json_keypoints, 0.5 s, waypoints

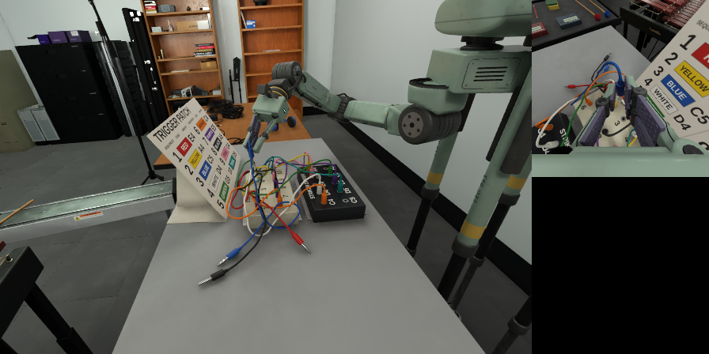R 683 157 198, 26 75 -61, 95 -31 3, 13. Base. Camera 502 750 447, 22 -84 -49, -97 -22 -6
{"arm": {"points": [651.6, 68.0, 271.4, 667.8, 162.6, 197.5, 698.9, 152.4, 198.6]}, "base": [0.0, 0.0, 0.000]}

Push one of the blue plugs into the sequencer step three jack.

{"arm": {"points": [623.9, 45.5, 210.6, 675.7, 137.7, 153.0, 692.2, 126.3, 153.1]}, "base": [-0.6, 0.2, 0.000]}
